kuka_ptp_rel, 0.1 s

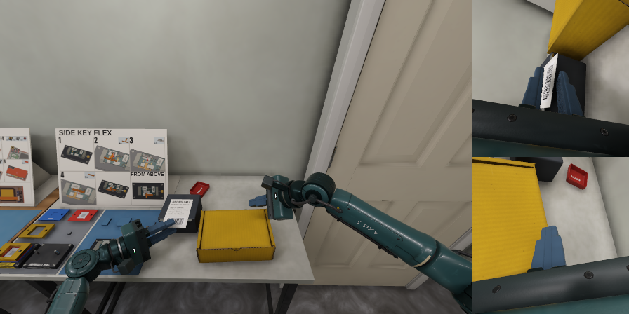R joints 44 38 -53 106 -119 53 -50, 514 -55 136, 41 63 -66, 85 0 53, 0. L joints -4 14 11 98 93 -61 19, 471 195 80, 62 -77 -13, -20 0 -98, 19. Torso joints 483. Base. Camera 118 0 570, 83 0 -56, 0 -100 0

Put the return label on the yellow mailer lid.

R: GRIP(0.2)
L: GRIP(0.2)
